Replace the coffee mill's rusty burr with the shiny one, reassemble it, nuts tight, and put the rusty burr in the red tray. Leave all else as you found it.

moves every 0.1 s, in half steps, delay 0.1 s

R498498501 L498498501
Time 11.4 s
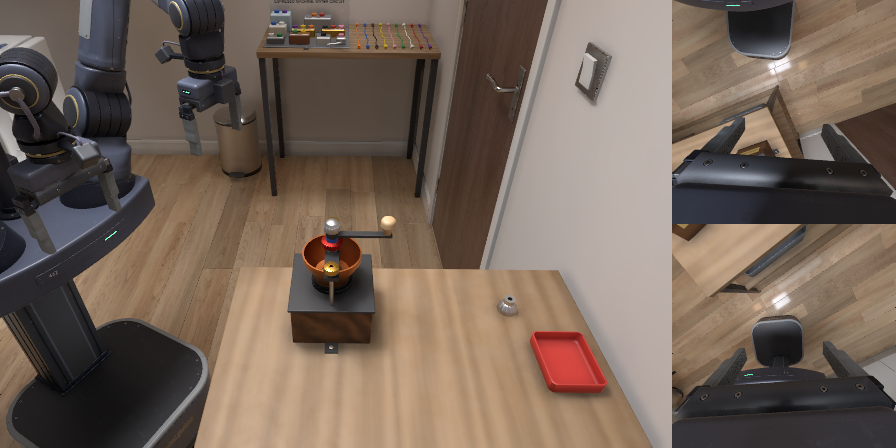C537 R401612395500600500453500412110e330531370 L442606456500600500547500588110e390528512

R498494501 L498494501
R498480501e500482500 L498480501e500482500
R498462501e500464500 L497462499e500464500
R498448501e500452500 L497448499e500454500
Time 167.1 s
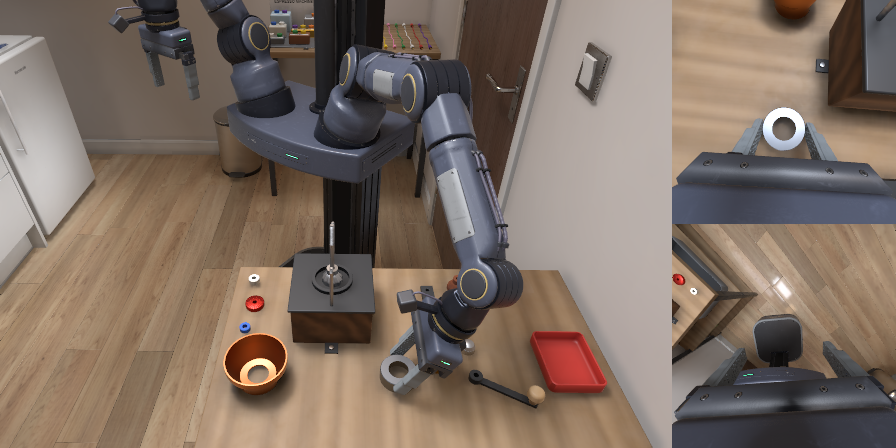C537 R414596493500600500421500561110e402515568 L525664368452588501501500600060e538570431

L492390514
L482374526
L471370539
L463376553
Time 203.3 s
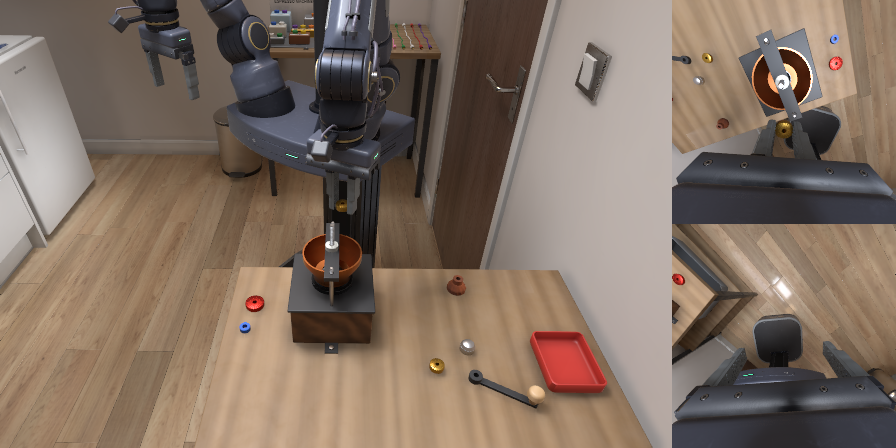C537 R413596494500600500421500561110e402515568 L501617417501600500411501545023e511512480

L487500505
L497500504
hold
hold
L501510502
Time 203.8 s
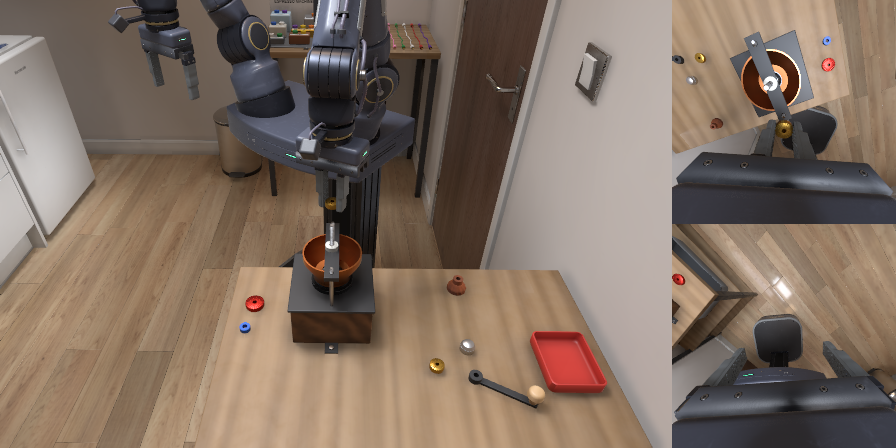C537 R413596494500600500421500561110e402515568 L498617418500600500410500544023e507512481

L501524502
L501538502
L501542502
L501534502
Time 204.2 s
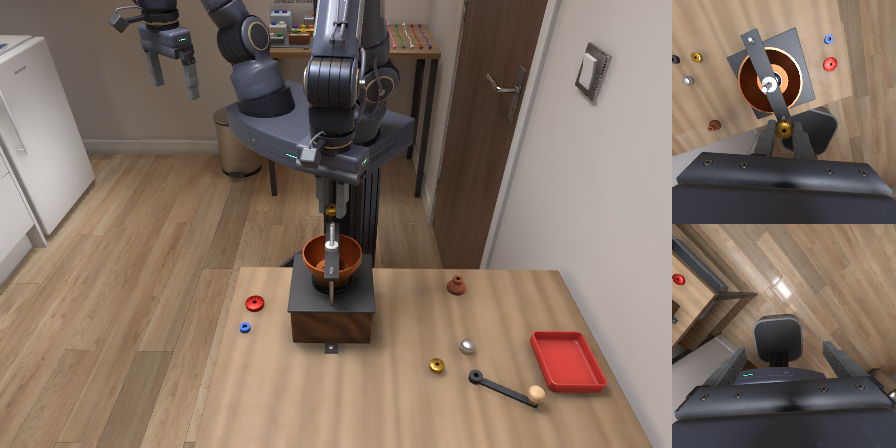C537 R413596494500600500421500561110e402515568 L498622418500600500410500544023e505514478

L501520502
L501508502
L501502502
hold
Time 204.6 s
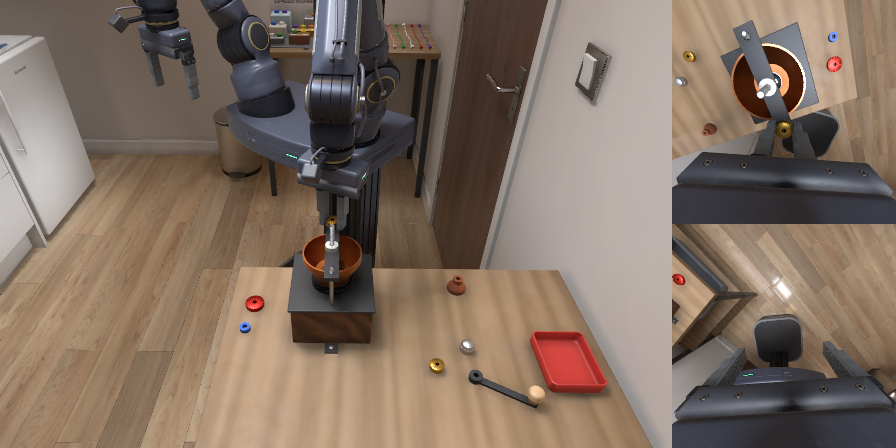C537 R413596494500600500421500561110e402515568 L498627418500600500410500544023e503515475

hold
L501500502500546500500
L501500502500594500500
L501500502500614500500
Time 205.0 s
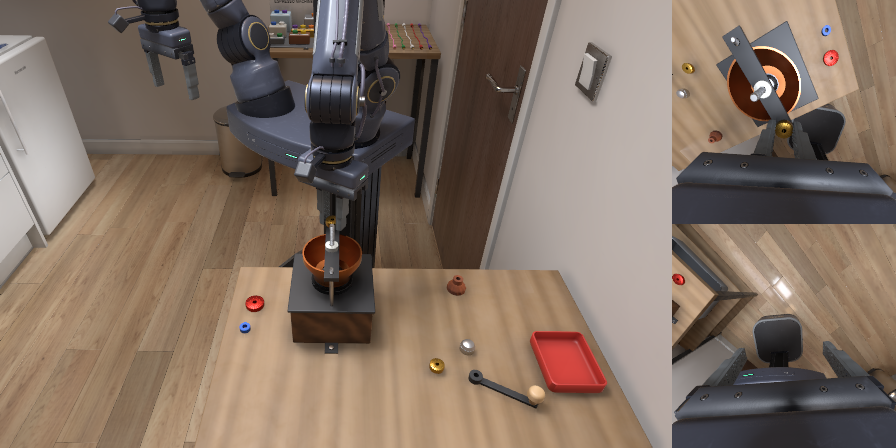C537 R413596494500600500421500561110e402515568 L498627418500600500416500554023e504515475

L501500502500616500500
L501500502498616501500
L501500502498616501500
L501500502500618500500
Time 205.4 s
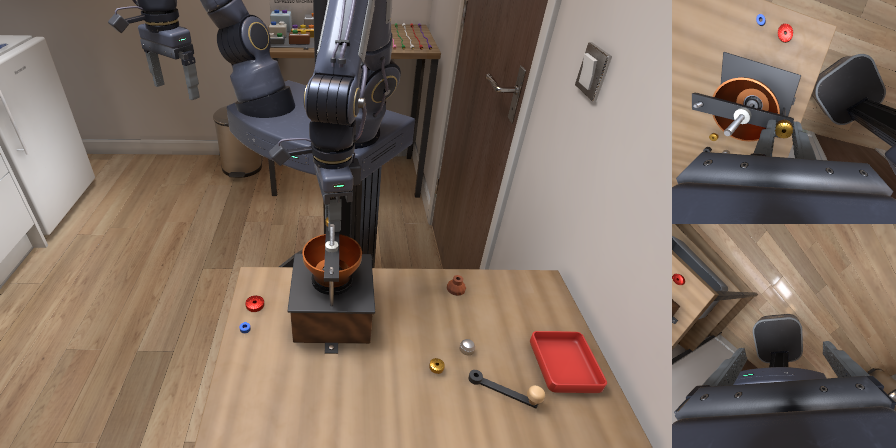C537 R413596494500600500421500561110e402515568 L498627418500600500493500600023e512515474

L501500502500618500500
L501500502500618500500
L500500500500618500500
L500500500500616500500
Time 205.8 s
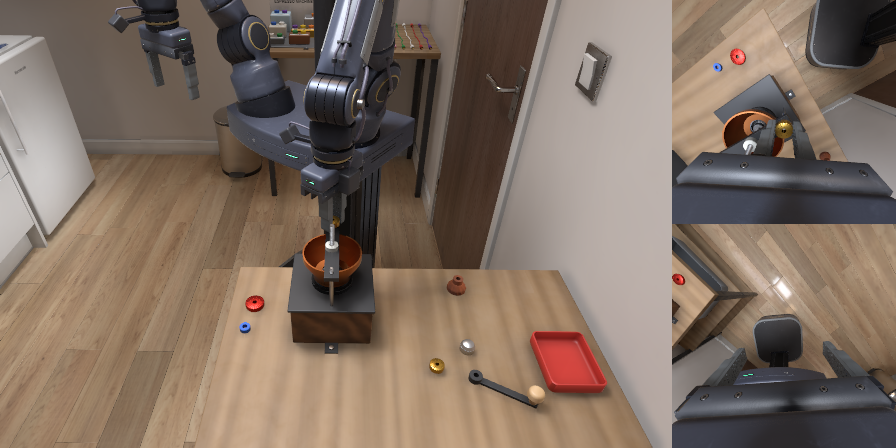C537 R413596494500600500421500561110e402515568 L498627418500600500561500579023e518516472

L500500500500614500500
L500500500500618500500
L498500501500616500500
L498500501500614500500
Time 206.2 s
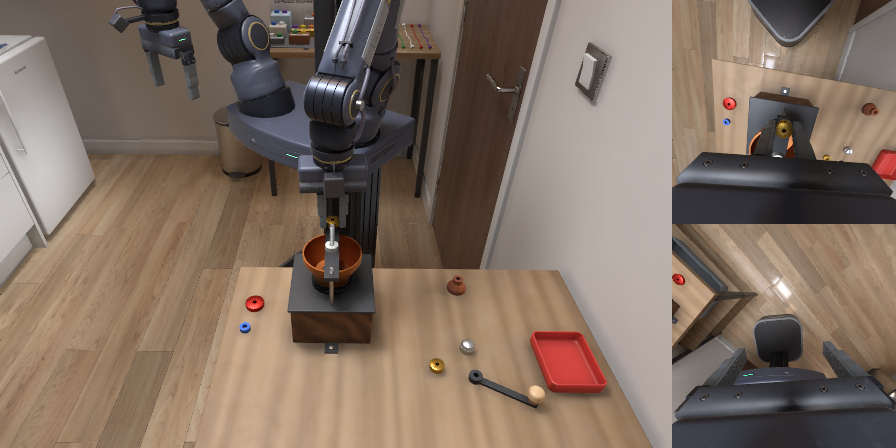C537 R413596494500600500421500561110e402515568 L498627418500600500600500497023e522516471

L498500501500616500500
L498500501500618500500
L498500501500618500500
L499500503500616500500
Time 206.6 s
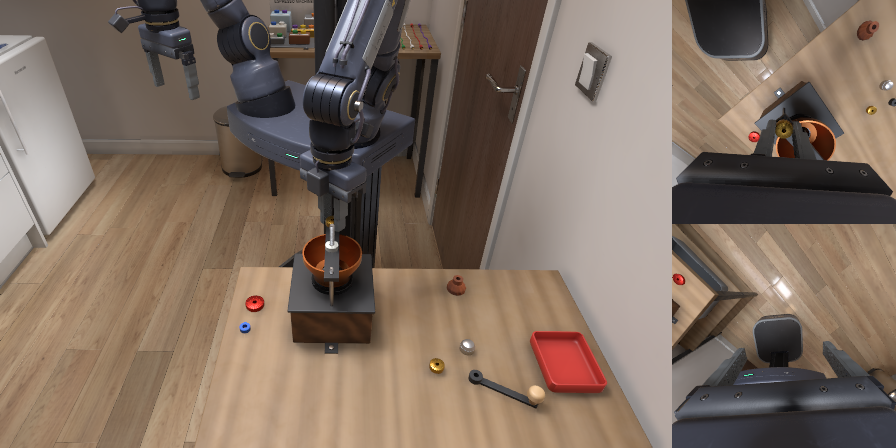C537 R413596494500600500421500561110e402515568 L498627418500600500573500431023e526517470

L499500503500618500500
L499500503500616500500
L499500503500616500500
L499500503500616500500
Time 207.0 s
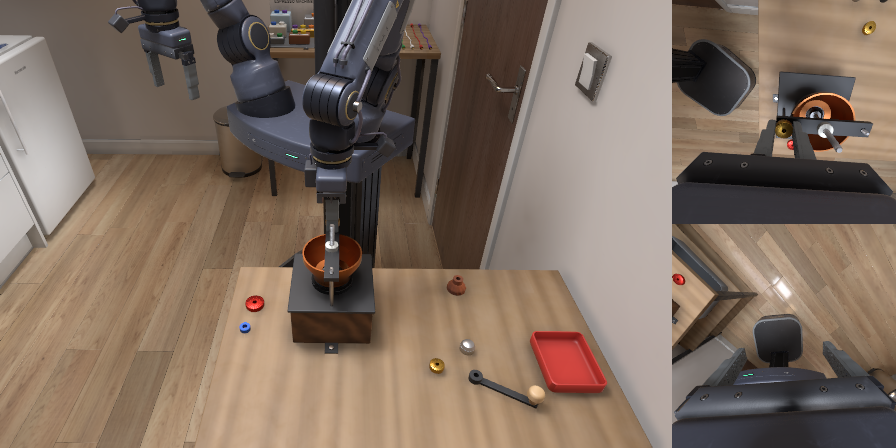C537 R413596494500600500421500561110e402515568 L498628418500600500498500400023e529518469

L499500503500618500500
L499500503500618500500
L499500503500616500500
L499500503502616499500
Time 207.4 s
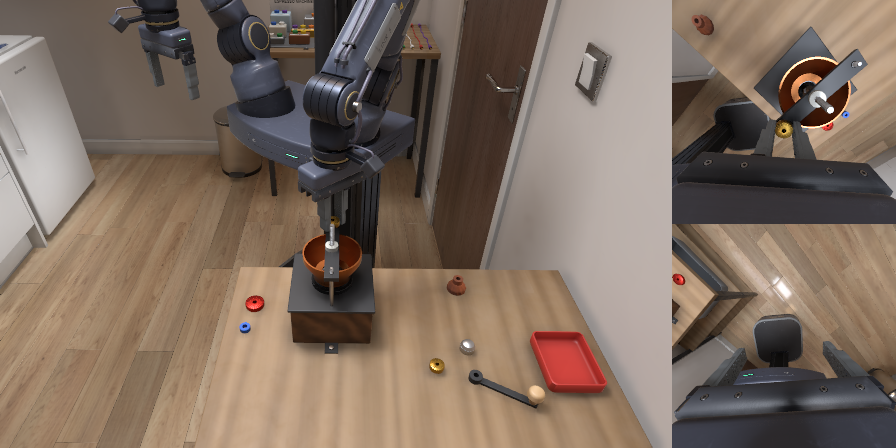C537 R413596494500600500421500561110e402515568 L498628418500600499418500443023e532519468

L499500503502618499500
L499500503500616500500
L499500503500608500510
L499500503500572500500
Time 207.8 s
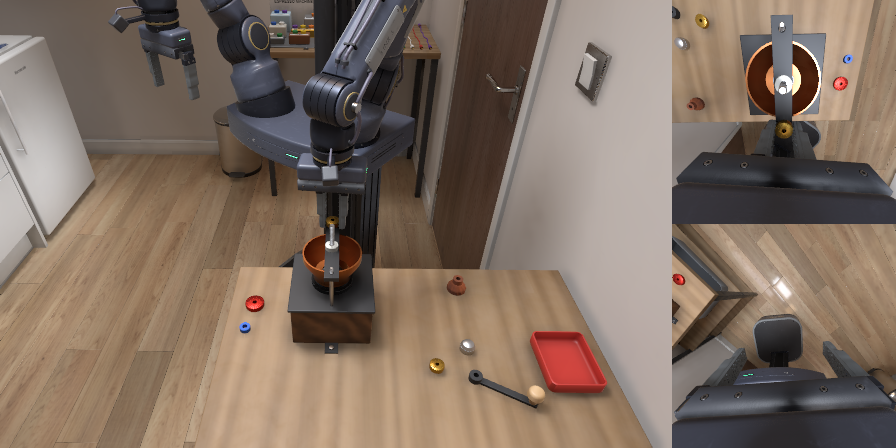C537 R413596494500600500421500561110e402515568 L498628418500600500402500522023e535520467

L499500503500528500500
hold
L501500502500492500500
L501498502500452500500
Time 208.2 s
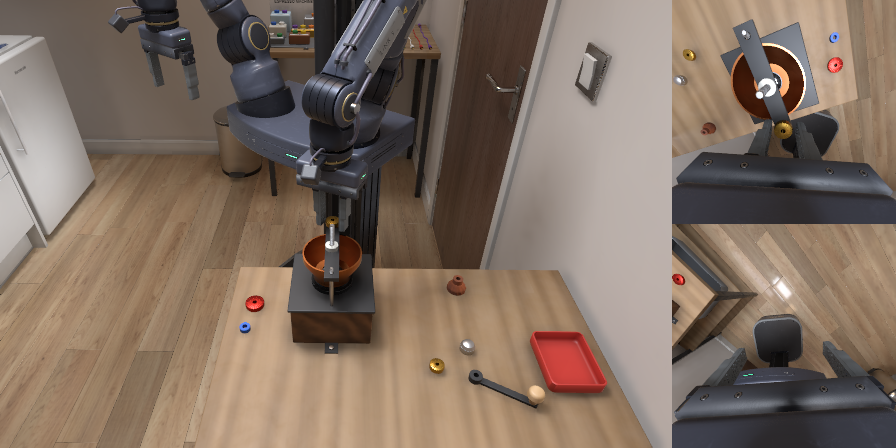C537 R413596494500600500421500561110e402515568 L498628418500600500409500542033e535521467

L501498502500408500500
L501498502500386500500
L501498502500380500500
L499498503498382501500
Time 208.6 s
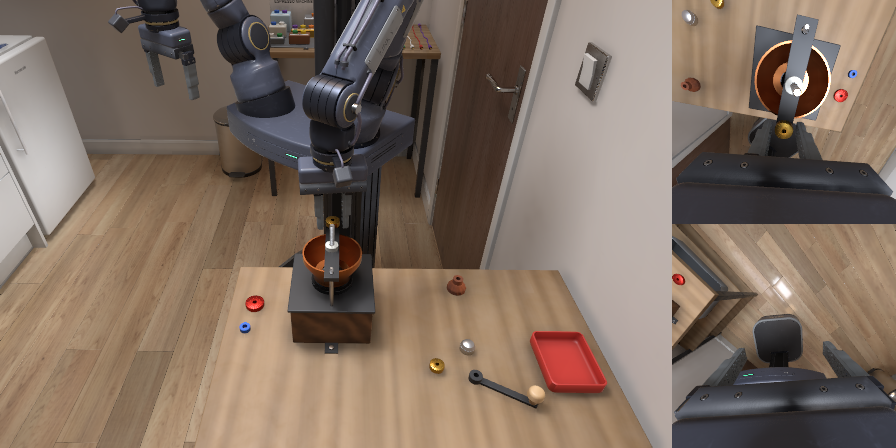C537 R413596494500600500421500561110e402515568 L498628418500600501402500479033e534520467

L501498502497382499500
L501498502500380500500
L501498502500382500500
L501500502500380500500
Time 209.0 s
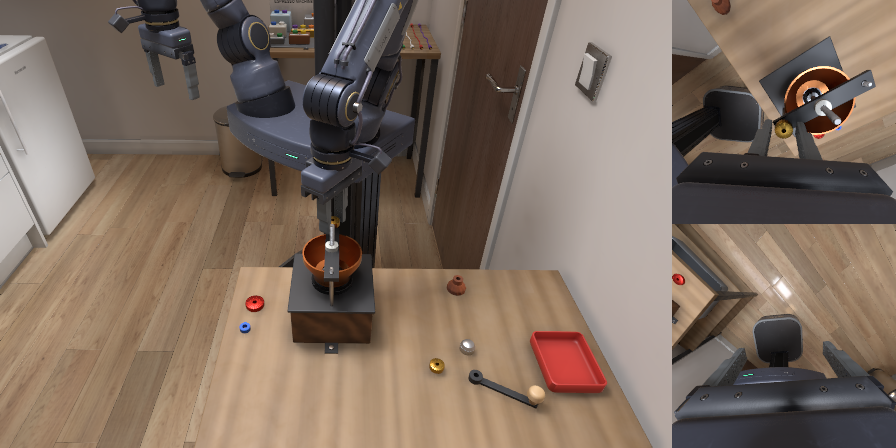C537 R413596494500600500421500561110e402515568 L498628418500600500442500419033e531519468

L499500503500380500500
L499498503500382500500
L501498502500384500500
L501498502500380500500
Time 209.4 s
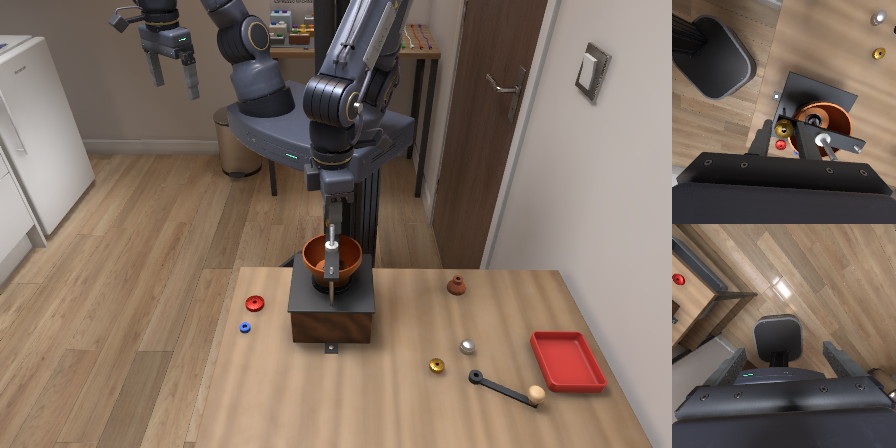C537 R413596494500600500421500561110e402515568 L498628418500600500533500406033e528518469

L501498502500382500500
L499498503500382500500
L499500503500382500500
L501500502500380500500
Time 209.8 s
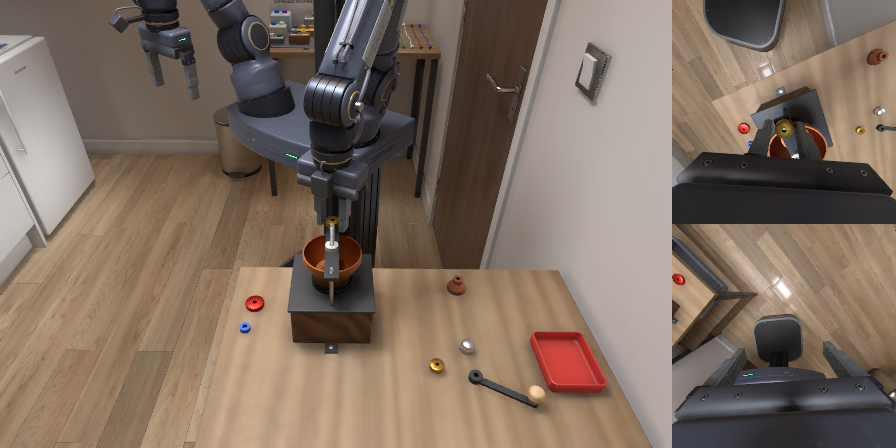C537 R413596494500600500421500561110e402515568 L498628418500600500593500462033e525517470

L501498502500380500500
L501498502500382500500
L501498502500382500500
L501498502500382500500
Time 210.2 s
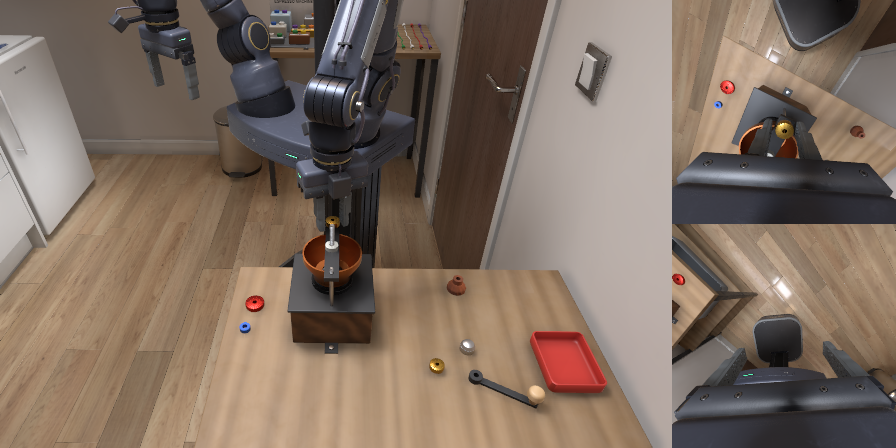C537 R413596494500600500421500561110e402515568 L498628418500600500589500545033e521516471

L499498503500382500500
L499498503500382500500
L501498502500380500500
L502498503500382500500
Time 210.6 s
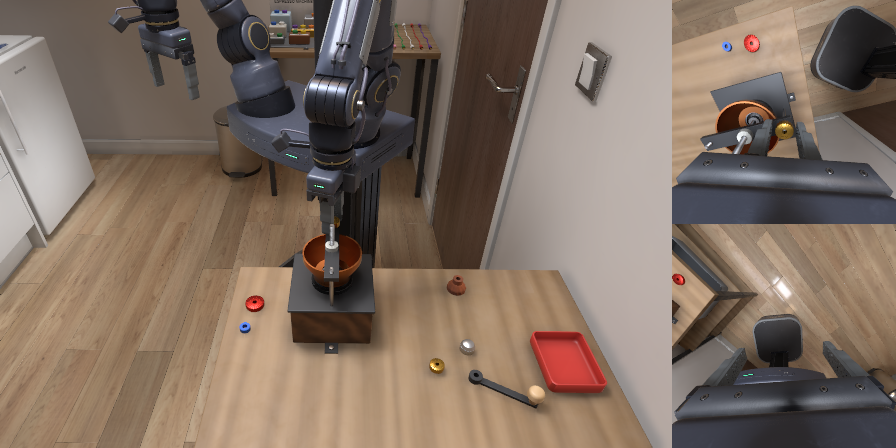C537 R413596494500600500421500561110e402515568 L498628418500600500525500597033e516516472

L502500503499380498500
L499500503499380498500
L499498503500380500500
L501498502500382500500
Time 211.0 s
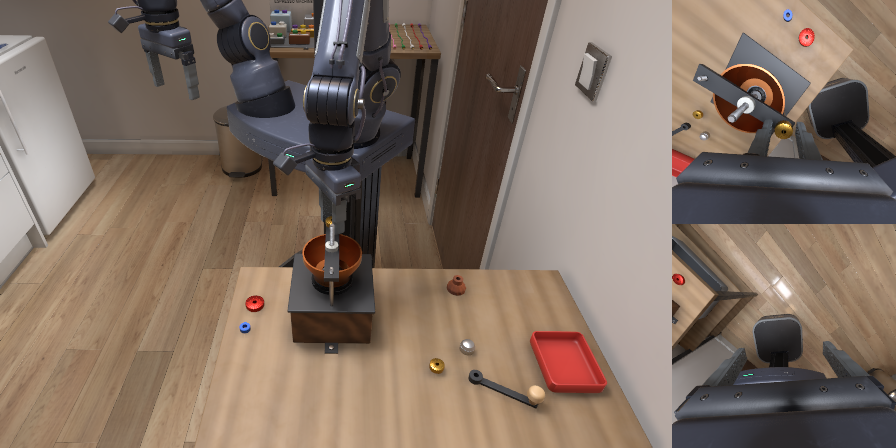C537 R413596494500600500421500561110e402515568 L498628418500600500452500588033e509515474

L501500502500390500481e444506510
L501498502499430498500
L501498502499474498500
L501498502498496501500
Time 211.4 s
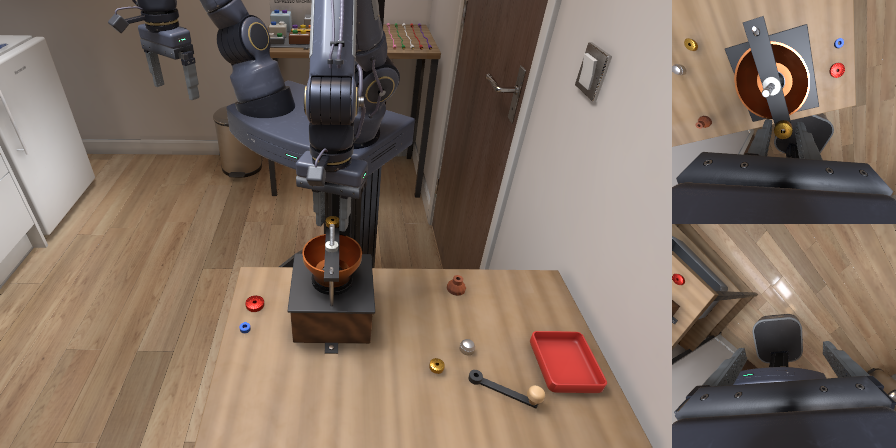C537 R413596494500600500421500561110e402515568 L497628418501600500405500532033e500516476

hold
hold
hold
hold
L499500503500548500500
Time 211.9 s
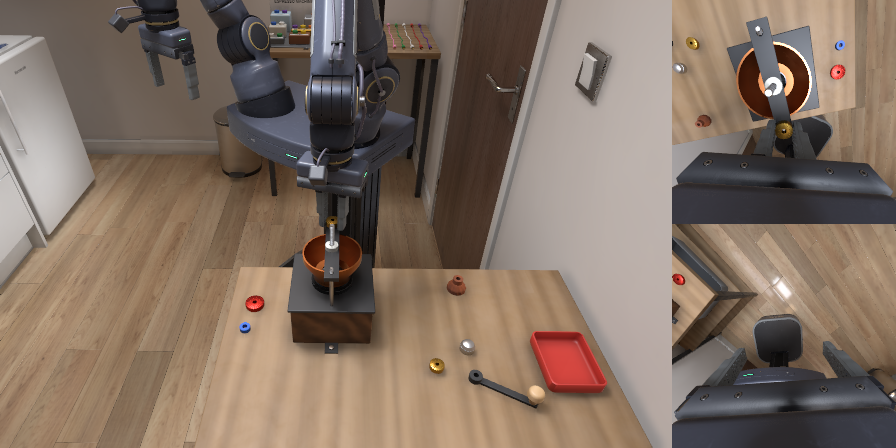C537 R413596494500600500421500561110e402515568 L498628418500600500405500532023e500516476

L499500503500594500500
L499500503500618500500
L501500502500618500500
L501500502500620500500
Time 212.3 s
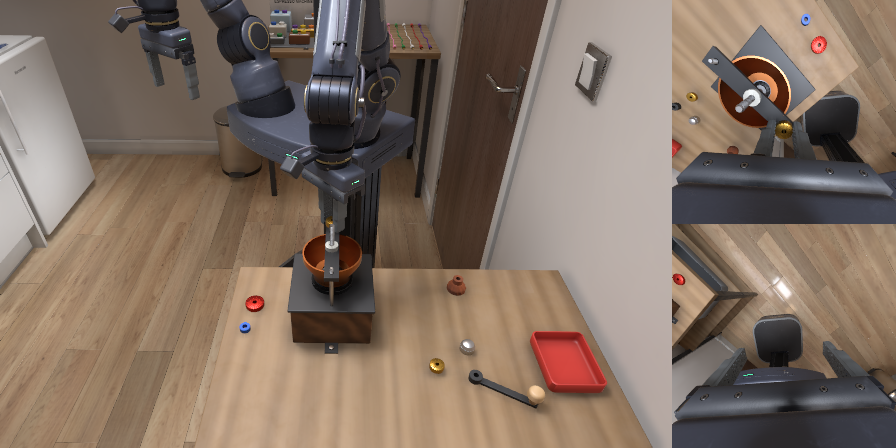C537 R413596494500600500421500561110e402515568 L498628418500600500443500582023e506515475

L501500502500620500500
L501500502500620500500
L501500502500620500500
L501500502500620500500
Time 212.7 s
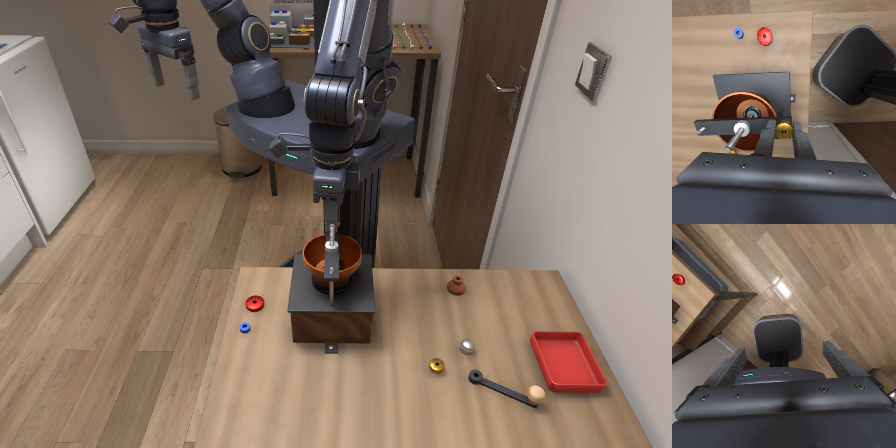C537 R413596494500600500421500561110e402515568 L498628418500600500524500597023e513515473

L501500502500620500500
L501500502500618500500
L501500502500620500500
L501500502500620500500
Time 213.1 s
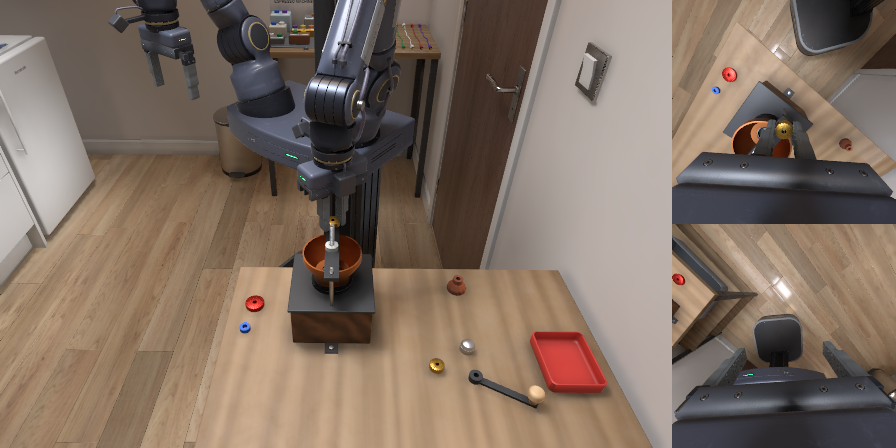C537 R413596494500600500421500561110e402515568 L498628418500600500583500555023e519516472

L500500500500620500500
L500500500500618500500
L500500500500620500500
L498500501500618500500
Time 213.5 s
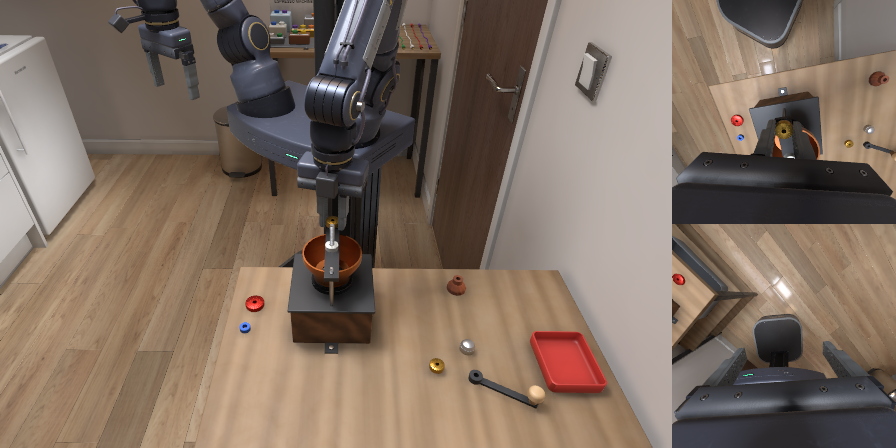C537 R413596494500600500421500561110e402515568 L498628418500600500593500462023e524517470

L498500501500618500500
L498500501500618500500
L498500501500620500500
L498500501500620500500
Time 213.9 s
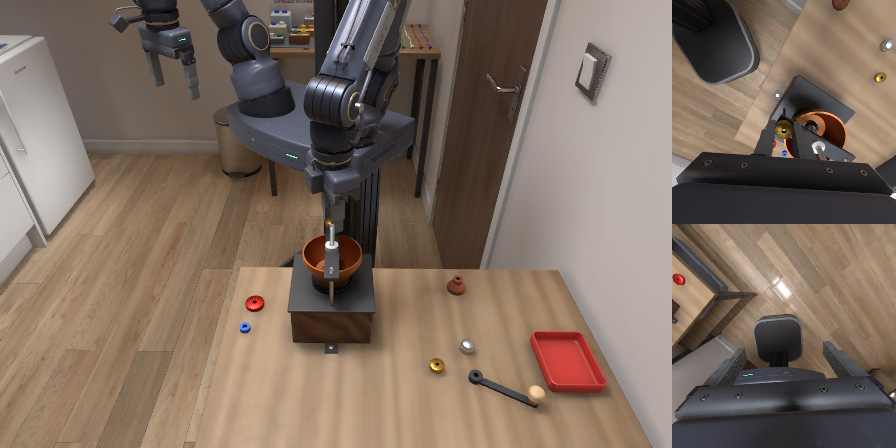C537 R413596494500600500421500561110e402515568 L498628418500600501534500406023e527518469

L498500501500622500500
L499500503500618500500
L499500503501618502500
L499500503501618502500
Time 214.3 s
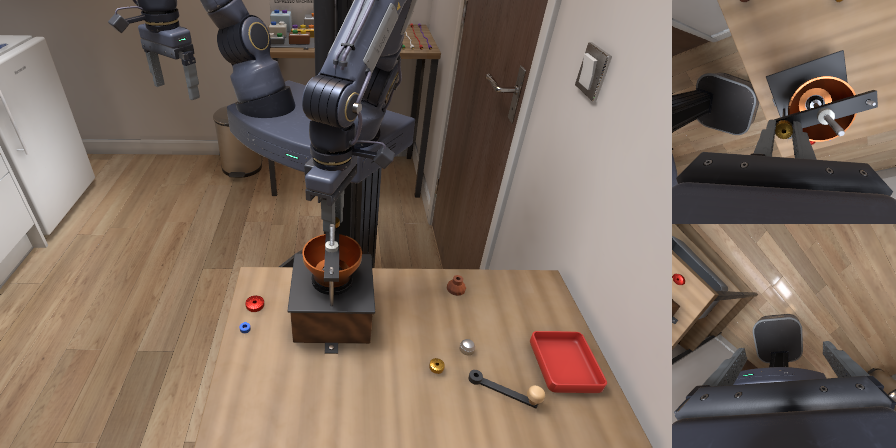C537 R413596494500600500421500561110e402515568 L498628418501600500451501413023e530519468

L499500503500620500500
L499500503500620500500
L499500503500620500500
L499500503501618502500
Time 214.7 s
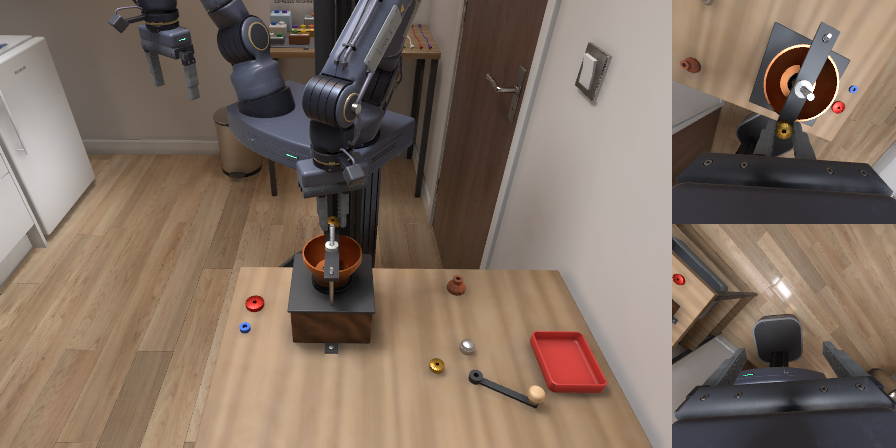C537 R413596494500600500421500561110e402515568 L498628418501600500402501479023e533520468

L499500503501612502510
L499500503500574500500
hold
hold
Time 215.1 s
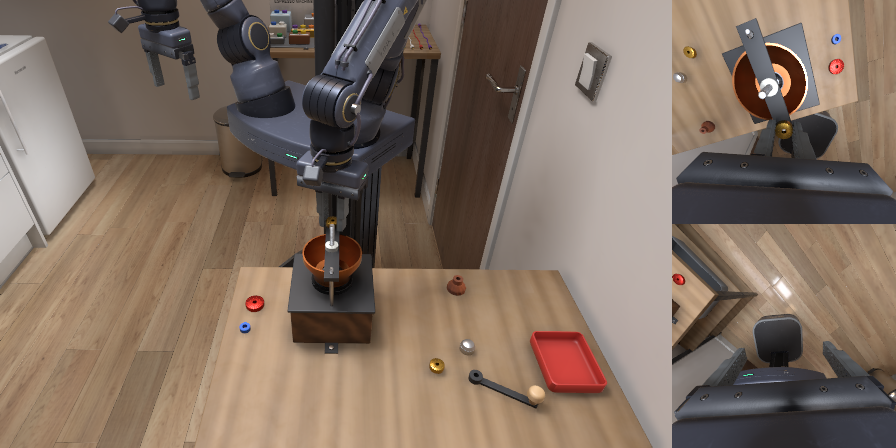C537 R413596494500600500421500561110e402515568 L498628418500600500409500542026e535521467

L501498502
hold
L501498502500492500500
L501498502500454500500
L499498503500410500500
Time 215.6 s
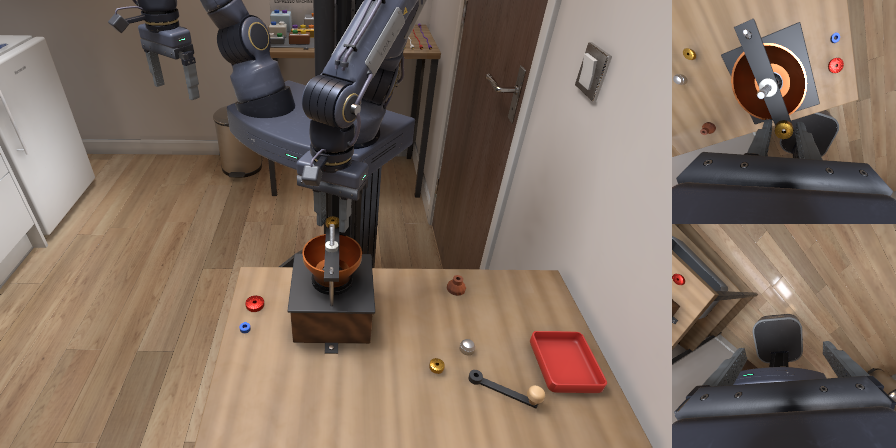C537 R413596494500600500421500561110e402515568 L498628418500600500409500541033e535521467

L499498503498386501500
L501498502498382501500
L501498502500380500500
L501498502500380500500
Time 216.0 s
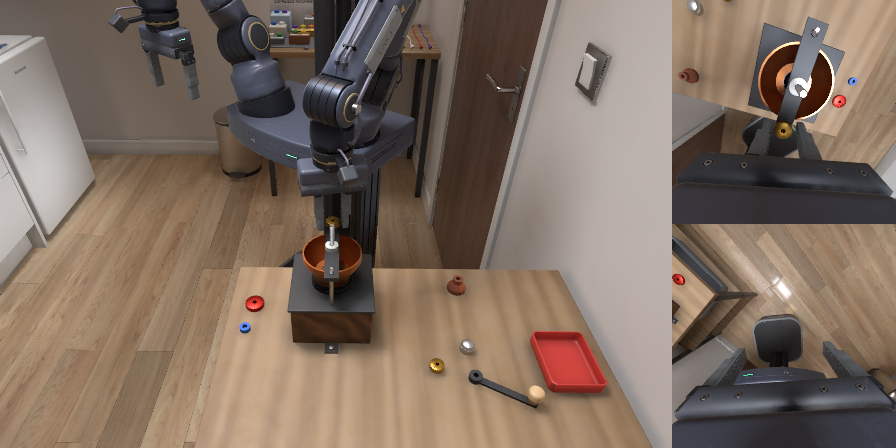C537 R413596494500600500421500561110e402515568 L498628418500600500405500470033e533520468

L499498503500380500500
L501498502500380500500
L501498502500380500500
L501500502500380500500
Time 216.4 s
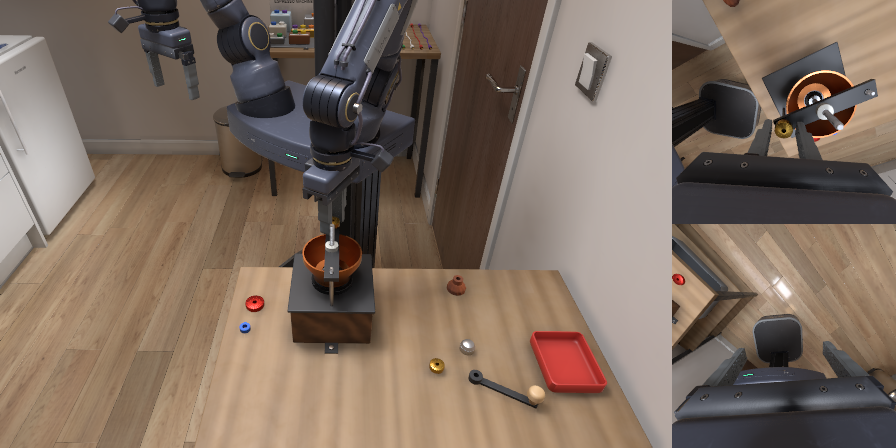C537 R413596494500600500421500561110e402515568 L498628418500600500460500408033e530519468

L499500503500378500500
L499498503500380500500
L499498503500380500500
L502498503500382500500
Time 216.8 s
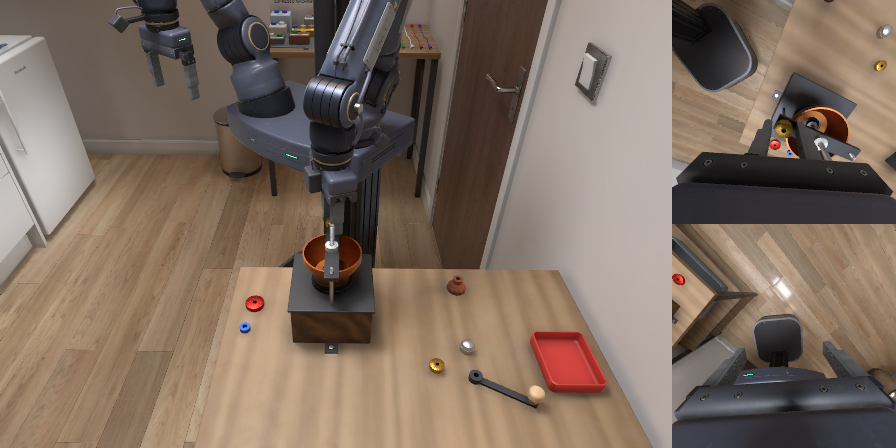C537 R413596494500600500421500561110e402515568 L498628418500600500544500410033e527518469

L502498503500382500500
L501498502500382500500
L501500502500382500500
L501500502500382500500
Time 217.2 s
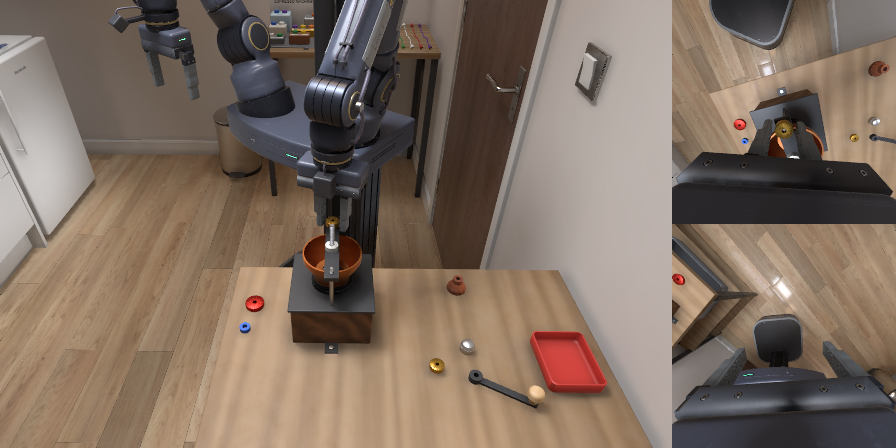C537 R413596494500600500421500561110e402515568 L498628418500600500593500463033e524517470

L499498503500380500500
L499498503500380500500
L501498502500382500500
L501498502500380500500
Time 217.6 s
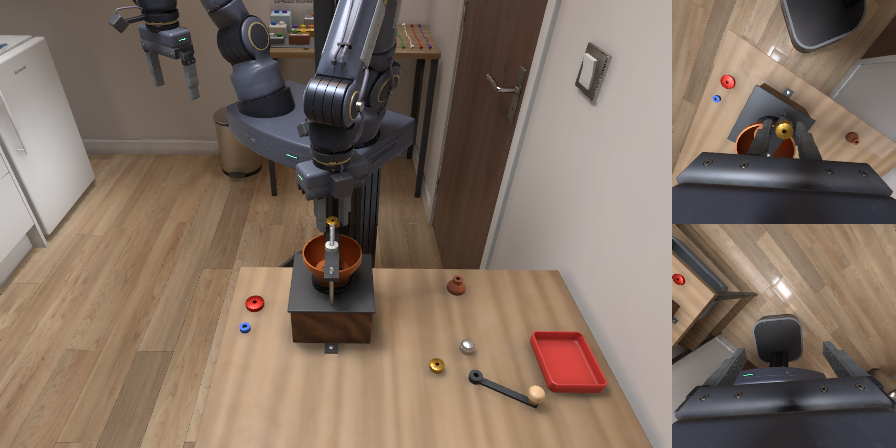C537 R413596494500600500421500561110e402515568 L498628418500600500584500554033e519516471

L501498502500382500500e465496508
L499498503500380500500
L499498503500382500500
L501500502499380498500
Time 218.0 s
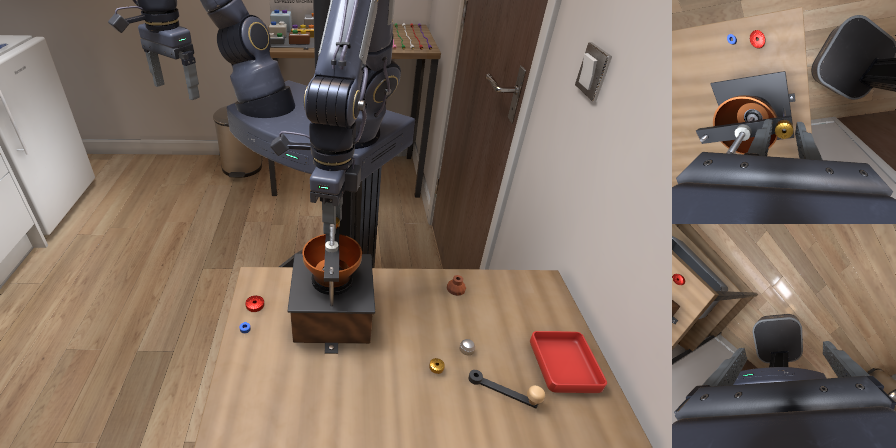C537 R413596494500600500421500561110e402515568 L498628418500600500514500599033e513515473

L501500502499382498500
L501498502498382501500
L501498502498382501500
L501498502500392500481e440508511
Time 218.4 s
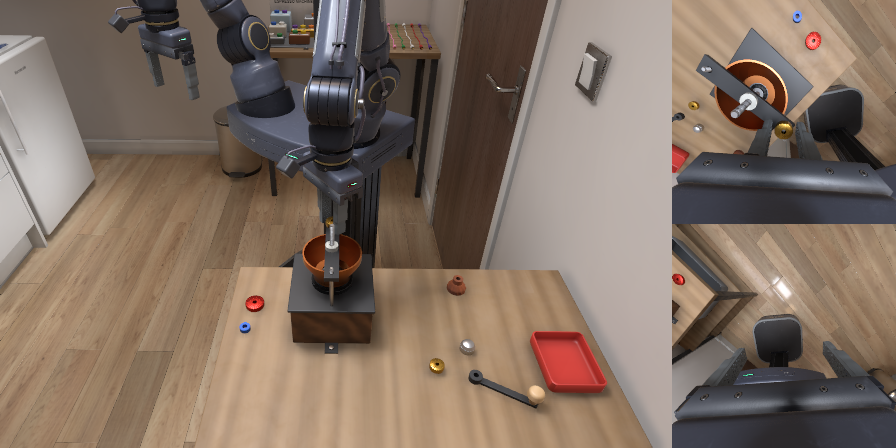C537 R413596494500600500421500561110e402515568 L498628418500600500434500575033e505515475

L501500502500428500500
hold
hold
L499498503
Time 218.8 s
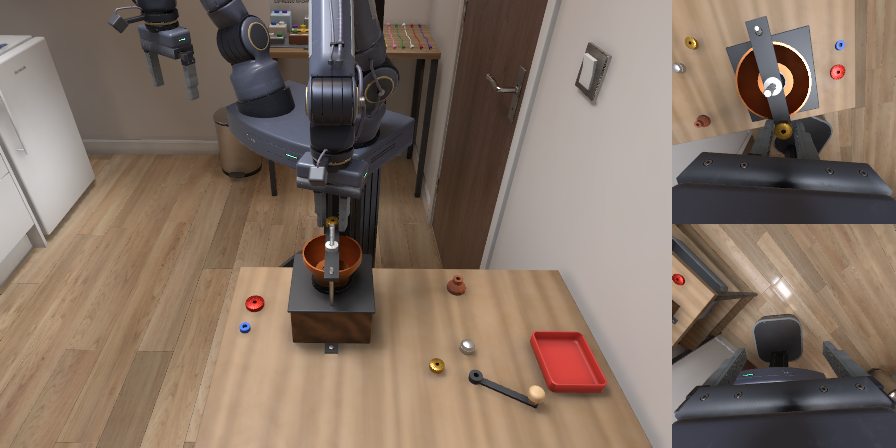C537 R413596494500600500421500561110e402515568 L498628418500600500405500531025e497517476

hold
hold
hold
L499498503500548500500
L499498503500594500500
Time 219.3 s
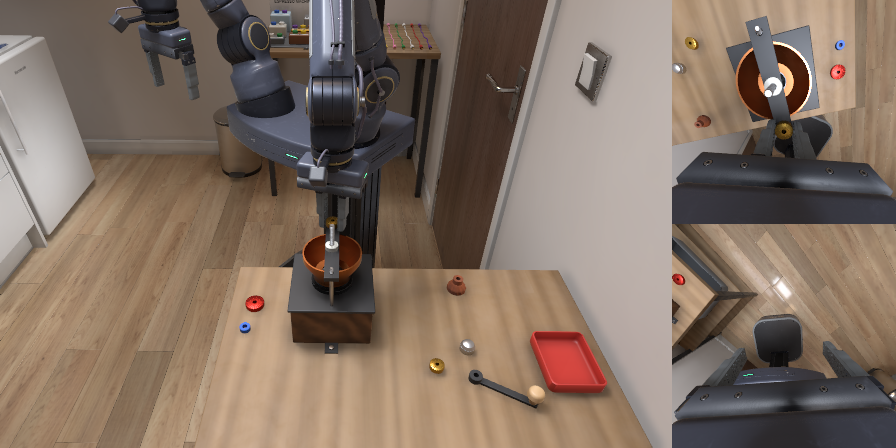C537 R413596494500600500421500561110e402515568 L498628418500600500405500532024e497516476

L499498503500620500500
L501498502500620500500
L501498502500620500500
L501498502500616500500
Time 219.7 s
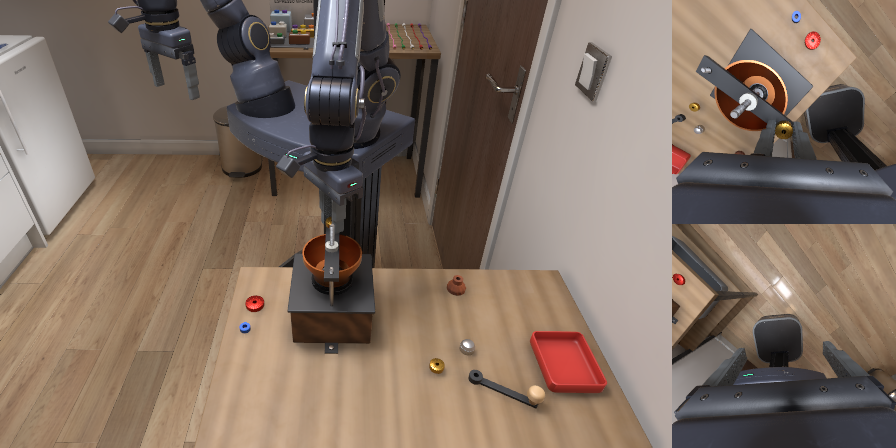C537 R413596494500600500421500561110e402515568 L498628418500600500443500582024e506515474

L501498502500620500500
L501498502500620500500
L501498502500618500500
L501498502500616500500
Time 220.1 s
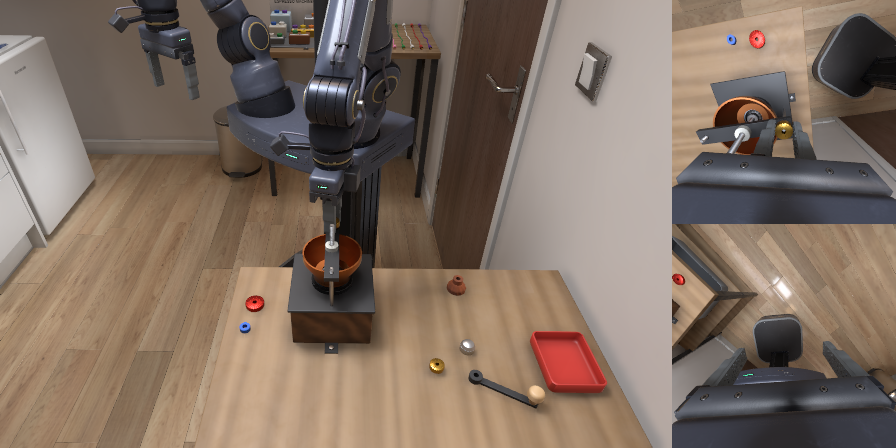C537 R413596494500600500421500561110e402515568 L498628418500600500525500597024e513515473

L501498502500620500500
L501498502500618500500
L500498500500618500500
L500498500500620500500
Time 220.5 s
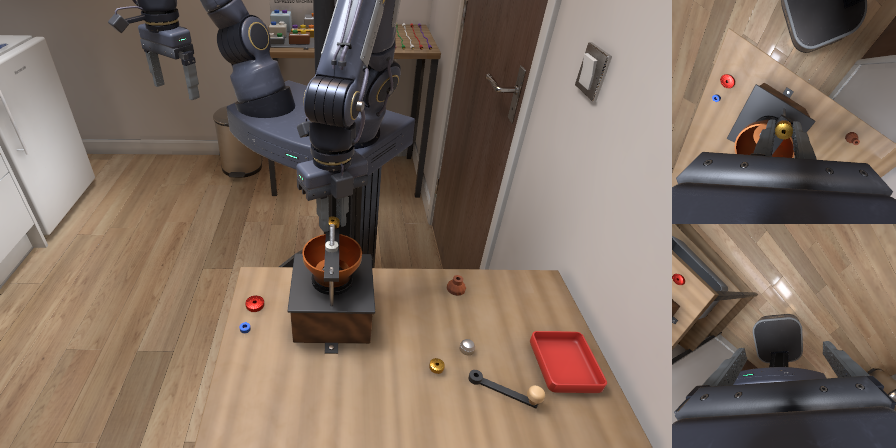C537 R413596494500600500421500561110e402515568 L498628418500600500589500546024e519516472

L500498500500620500500
L500498500500620500500
L498498501500618500500
L498498501500618500500
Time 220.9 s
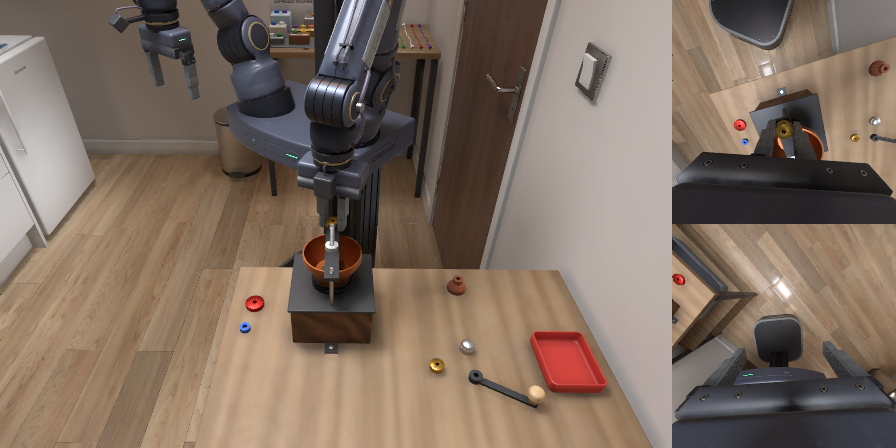C537 R413596494500600500421500561110e402515568 L498628418500600500588500453024e524517470

L498498501500620500500
L498498501500618500500
L498498501500618500500
L498498501500620500500
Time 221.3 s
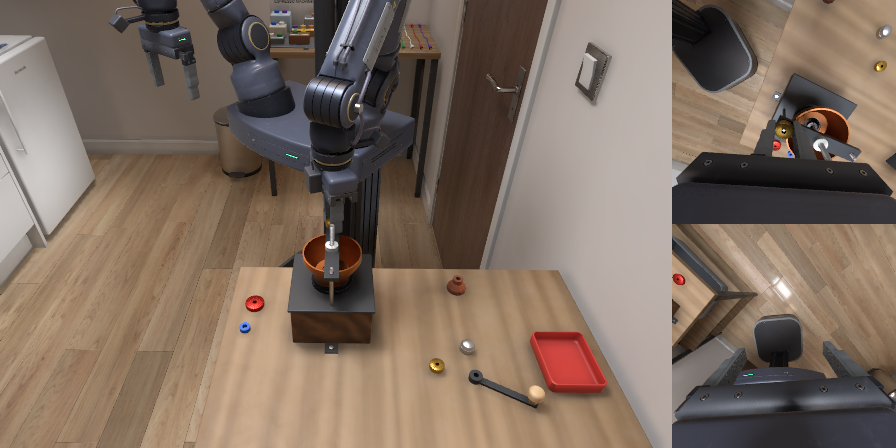C537 R413596494500600500421500561110e402515568 L498628418500600500533500406024e527518469

L498498501501620502500
L499498503501620502500
L499498503500618500500
L499498503500618500500
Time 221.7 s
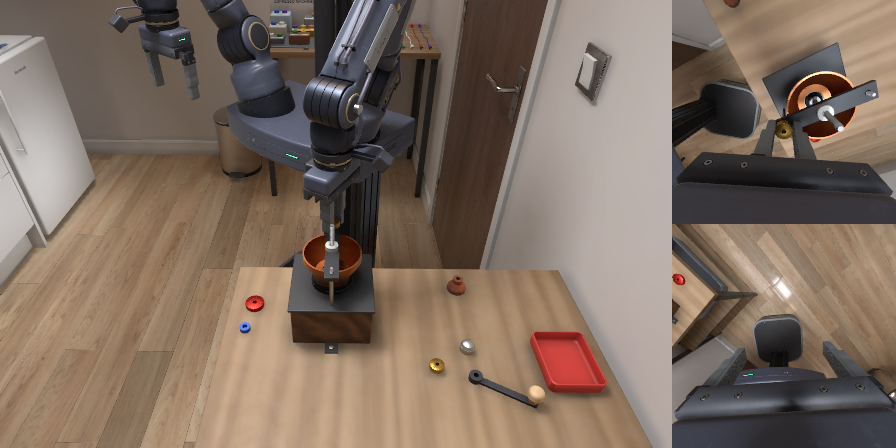C537 R413596494500600500421500561110e402515568 L498628418500600500441500419024e530519468

L499498503500618500500
L499498503500616500500
L499498503500620500500
L499498503500612500500
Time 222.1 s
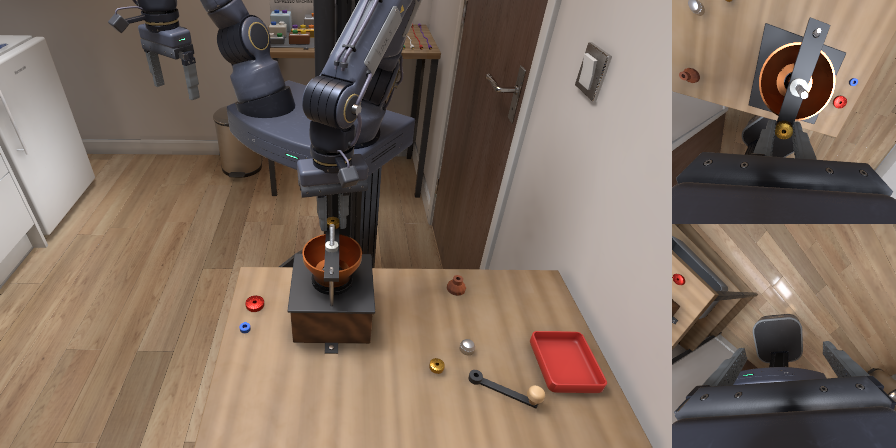C537 R413596494500600500421500561110e402515568 L498628418501600500402500480024e533520467

L499498503500572500500
L499498503500528500500
hold
hold
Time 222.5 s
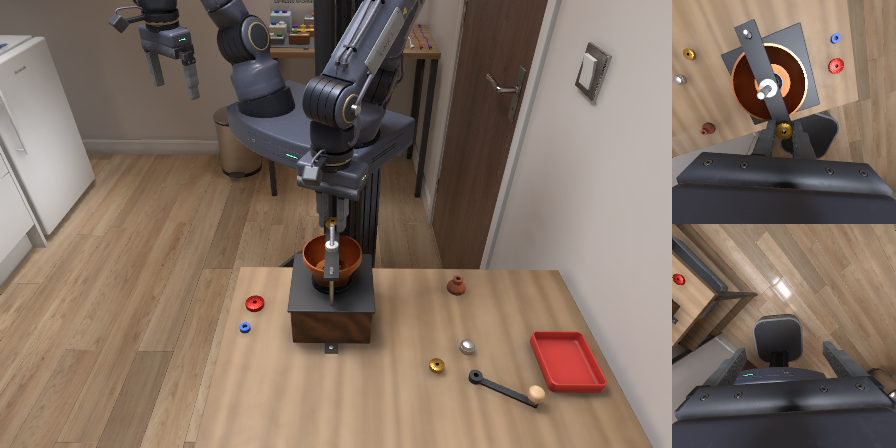C537 R413596494500600500421500561110e402515568 L498628418500600500409500542024e535521467

L499498503500500500513
hold
hold
hold
L501496502500498500500
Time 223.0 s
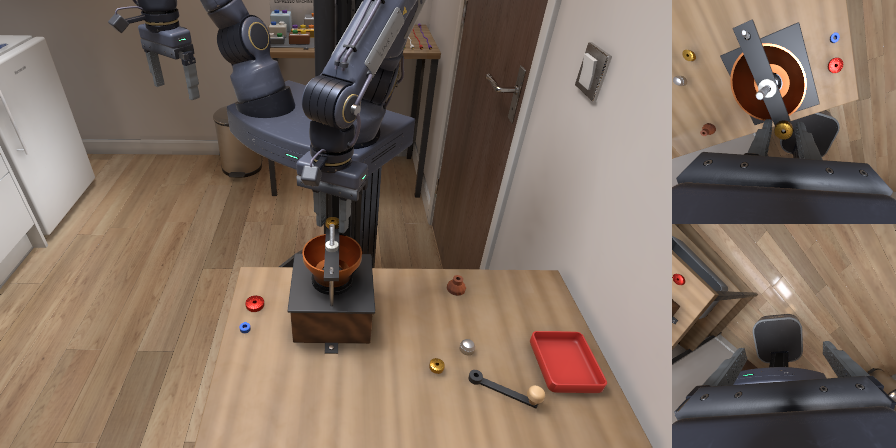C537 R413596494500600500421500561110e402515568 L498628418500600500409500543037e535521467

L501482502500494500500
L504466500500486500500
L519454485500462500500
L536454466500434500500
